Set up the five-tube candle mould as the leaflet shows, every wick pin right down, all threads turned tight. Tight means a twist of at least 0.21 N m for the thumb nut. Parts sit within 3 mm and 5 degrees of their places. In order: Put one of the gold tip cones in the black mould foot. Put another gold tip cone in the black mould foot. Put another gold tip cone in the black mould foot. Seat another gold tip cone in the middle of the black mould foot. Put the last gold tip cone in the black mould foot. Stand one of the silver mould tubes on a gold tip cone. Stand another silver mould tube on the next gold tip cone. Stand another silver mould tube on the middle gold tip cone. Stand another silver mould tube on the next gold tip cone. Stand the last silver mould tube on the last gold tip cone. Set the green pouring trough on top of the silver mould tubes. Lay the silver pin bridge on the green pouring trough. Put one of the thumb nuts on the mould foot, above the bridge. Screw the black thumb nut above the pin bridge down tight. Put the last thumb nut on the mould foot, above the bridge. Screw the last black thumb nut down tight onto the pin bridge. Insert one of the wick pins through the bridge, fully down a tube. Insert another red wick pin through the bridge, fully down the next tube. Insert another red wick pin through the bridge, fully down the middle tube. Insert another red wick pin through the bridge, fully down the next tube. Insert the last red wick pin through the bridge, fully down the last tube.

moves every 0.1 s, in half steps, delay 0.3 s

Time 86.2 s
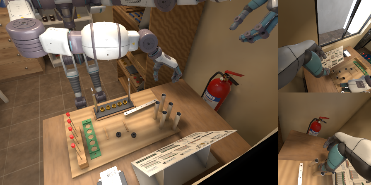C545 R539628405500600501600500502069t521516653i534606655m509604654e401567385 L594551383447585504479483596042t522473653i530411655m506411654e539546470

R506542495t500501500i500495500m500495500
R508542493t500498500i500499500m500499500
R508542493500498500500t500503500i500498500m500498500
R505544494t500500501e504540511
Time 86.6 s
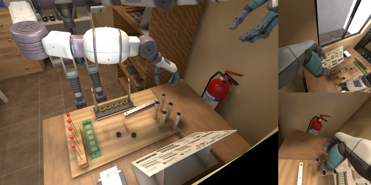C545 R540635405500600501600500502047t521525653i534593655m509592654e402570386 L594551383447585504479483596042t522473653i530411655m506411654e539546470

R506538492t500501500e503548512
R505534494t500506499i500496499m500497499e501542511
R504528495t500502500i500499500m500499500e504524508
R504524495m500501500
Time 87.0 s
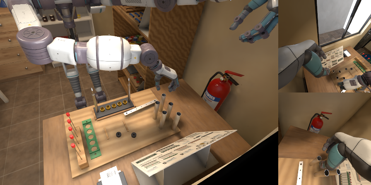C545 R541644403500600501600500503044t521525653i534591655m509590654e404577388 L594551383447585504479483596042t522473653i530411655m506411654e539545470

R504518498
R500516500t500499500m500501500
hold
R500502500
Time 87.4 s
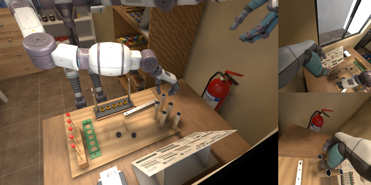C545 R542650402500600501600500503041t521528653i534589655m509589654e404583390 L594551383447585504479483596042t522473653i530411655m506411654e539545470

hold
hold
R499508512500498500500
R497518520
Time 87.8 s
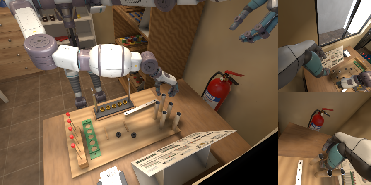C545 R542652402500600501600500502042t521527653i534590655m509590654e405584390 L594551383447585504479483596042t522473653i530411655m506411654e539545470

R497528518
R500532507t500503500i500498500m500499500
R502534501t500506500i500495500m500495500
R500530500t500509500i500491500m500492500
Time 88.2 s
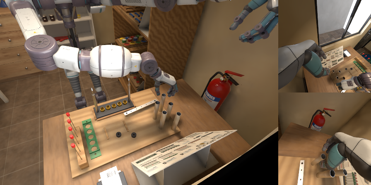C545 R542655404500600501600500503042t521527653i534590655m509590654e405585390 L594551383447585504479483596042t522473653i530411655m506411654e539545470

R500518500t500510500i500490500m500490500
Rt500506500i500495500m500490500
R500500500t500504500i500495500m500495500
Rt500505498i500497499m500498499
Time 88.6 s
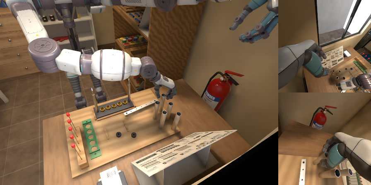C545 R542661405500600501600500503029t521534653i534583655m509584654e405589392 L594551383447585504479483596042t522473653i530411655m506411654e539545470

Rt502520493i499490497m499493496
Rt503532487i498486494m499486493
Rt503534486i497484494m499483492
Rt502526490i498487496m499485494
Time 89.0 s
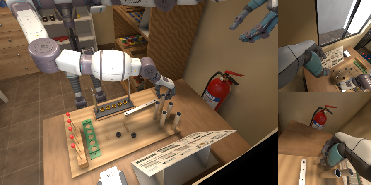C545 R542662405500600501600500503019t522538653i534576654m509579655e405590392 L594551383447585504479483596042t522473653i530411655m506411654e539545470

Rt501522493i498490497m499487495
hold
Rm500487495
hold
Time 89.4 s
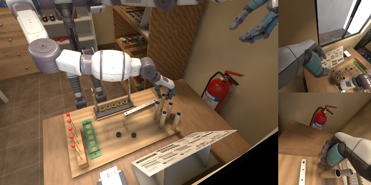C545 R542662405500600501600500503015t522541652i534575654m508579654e405590392 L594551383447585504479483596042t522473653i530411655m506411654e539545470

Rt501520493i498491497m500488495
Rt501519493
R500496500t500519494i499492498m500489496
R500480500e498484493
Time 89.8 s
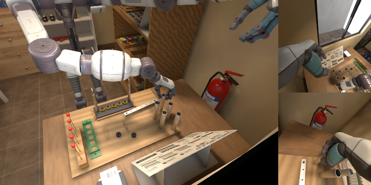C545 R542662405500600501600500503016t522541652i533575654m508579654e405590392 L594551383447585504479483596042t522473653i530411655m506411654e539545470

R497462500t500520493i499491497m500488495e496474489
R491460498500502500500e491474486
R481466495500506500500
R456472489500516500500t501523492i498490496m500486494
R430468479500526500500t502525491i497489496m500485494
